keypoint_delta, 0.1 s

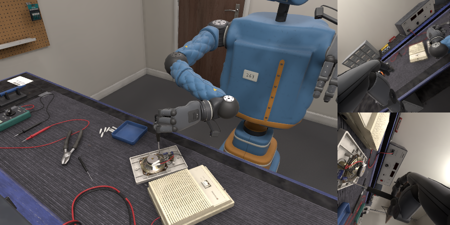R -41 404 565, -90 22 38, -43 -24 -87, 0, tips 17 34 108, 25 55 109, 6 45 63, -14 43 56. L 403 268 532, 0 100 0, 55 0 83, 96, tips 17 13 122, 29 -106 123, 6 -107 125, -18 -107 121. Camera 548, 0 55 83, 100 0 0

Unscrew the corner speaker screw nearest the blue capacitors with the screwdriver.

R501500500500501499500501499t502506498i499493495m500500500r500500500 L500500500500500500500500500
